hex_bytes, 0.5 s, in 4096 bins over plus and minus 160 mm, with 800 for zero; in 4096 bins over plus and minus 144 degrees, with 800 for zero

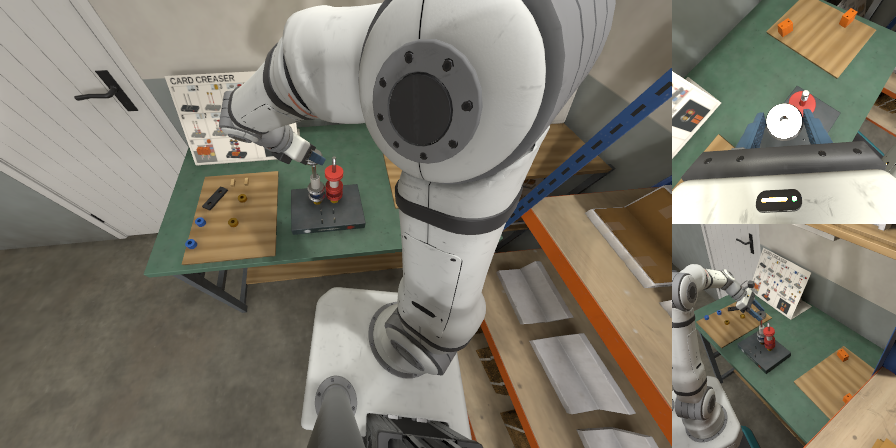R -63 408 470, 45 77 46, 72 -1 -69, 55. Base. Camera 646, 0 85 53, 100 0 0

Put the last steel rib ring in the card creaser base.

6847F89CD800800800983800800800
